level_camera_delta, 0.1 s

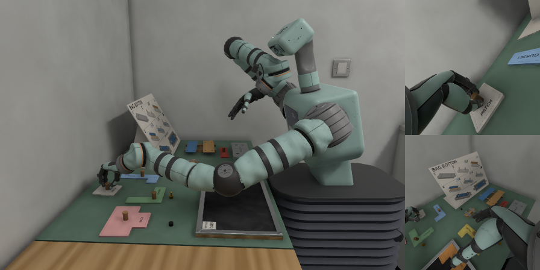R 123 182 1002, -54 70 -47, -34 33 88, 81, tips 13 -10 103, 18 89 104, 3 90 105. L -325 409 897, -33 93 14, 87 36 -35, 10, tips 13 -28 104, 20 -51 105, 6 -50 105. Base. Camera 433, 0 25 97, 100 0 0

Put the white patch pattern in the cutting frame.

R500500500500500500500 L500496500500500499490t501490497i499504498m500503499 B500500500
